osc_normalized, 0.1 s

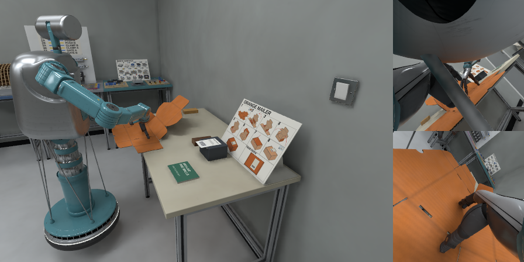R 470 -70 793, 21 5 -98, -8 100 3, 96, tips 14 -15 122, 21 106 124, 4 106 125. L 247 84 838, 58 -60 -54, -43 34 -84, 45, tips 15 -17 124, 21 -77 125, 5 -76 125. Base. Camera 309 -1383 1366, 33 86 -40, 93 -36 1

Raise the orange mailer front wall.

[0.000, 0.000, 0.000, 0.000, 0.000, 0.000, -1.00, 0.000, 0.000, 0.000, 0.000, 0.000, 0.000, 0.000, 0.000, 0.000, 0.006, -0.025, -0.124, 0.004, -0.008, -0.002, 0.07, 0.000, 0.000, 0.000, 0.000, 0.000, 0.000, 0.000, 0.000, 0.000, 0.000, 0.000, 0.000]
